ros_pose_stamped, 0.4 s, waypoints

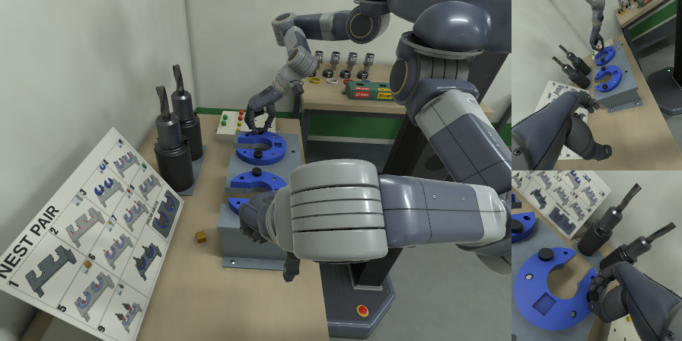R 386 -63 169, 0 0 -100, 99 14 0, 16, tips 12 30 124, 26 59 125, 7 62 125, -10 43 55, -22 42 51. L 345 478 291, 0 0 -100, -34 94 0, 73, tips 14 -3 124, 24 -90 125, 6 -91 125, -10 -40 66, -21 -39 60. Base. Camera 379 738 656, 1 -77 -64, -100 -5 3
right_pose: {position: {x: 0.3857, y: -0.0627, z: 0.1695}, orientation: {x: 0.654, y: 0.756, z: -0.001, w: 0.000}}
right_gripper: {position: 0.0158}
right_thumb: {thumb_x: 0.0123, thumb_y: 0.0301, thumb_z: 0.1237}
right_index: {index_x: 0.0262, index_y: 0.0593, index_z: 0.1251}
right_middle: {middle_x: 0.0065, middle_y: 0.0625, middle_z: 0.1250}
right_ring: {ring_x: -0.0101, ring_y: 0.0433, ring_z: 0.0555}
right_little: {little_x: -0.0220, little_y: 0.0417, little_z: 0.0505}
left_pose: {position: {x: 0.3454, y: 0.4782, z: 0.2913}, orientation: {x: 0.173, y: -0.985, z: 0.001, w: 0.001}}
left_gripper: {position: 0.0725}
left_thumb: {thumb_x: 0.0144, thumb_y: -0.0031, thumb_z: 0.1244}
left_index: {index_x: 0.0238, index_y: -0.0905, index_z: 0.1254}
left_middle: {middle_x: 0.0063, middle_y: -0.0907, middle_z: 0.1254}
left_ring: {ring_x: -0.0097, ring_y: -0.0404, ring_z: 0.0661}
left_little: {little_x: -0.0210, little_y: -0.0388, little_z: 0.0596}
base: {forward: 0.0000, left: 0.0000, turn_left: 0.000}

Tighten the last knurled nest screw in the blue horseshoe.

right_pose: {position: {x: 0.3853, y: -0.0615, z: 0.1692}, orientation: {x: 0.656, y: 0.755, z: -0.002, w: -0.001}}
right_gripper: {position: 0.0210}
right_thumb: {thumb_x: 0.0125, thumb_y: 0.0266, thumb_z: 0.1239}
right_index: {index_x: 0.0269, index_y: 0.0626, index_z: 0.1252}
right_middle: {middle_x: 0.0066, middle_y: 0.0657, middle_z: 0.1252}
right_ring: {ring_x: -0.0103, ring_y: 0.0436, ring_z: 0.0553}
right_little: {little_x: -0.0215, little_y: 0.0417, little_z: 0.0505}
left_pose: {position: {x: 0.3453, y: 0.4785, z: 0.2912}, orientation: {x: 0.173, y: -0.985, z: 0.001, w: 0.001}}
left_thumb: {thumb_x: 0.0145, thumb_y: -0.0032, thumb_z: 0.1244}
left_index: {index_x: 0.0239, index_y: -0.0911, index_z: 0.1255}
left_middle: {middle_x: 0.0064, middle_y: -0.0905, middle_z: 0.1253}
left_ring: {ring_x: -0.0098, ring_y: -0.0407, ring_z: 0.0660}
left_little: {little_x: -0.0208, little_y: -0.0388, little_z: 0.0596}
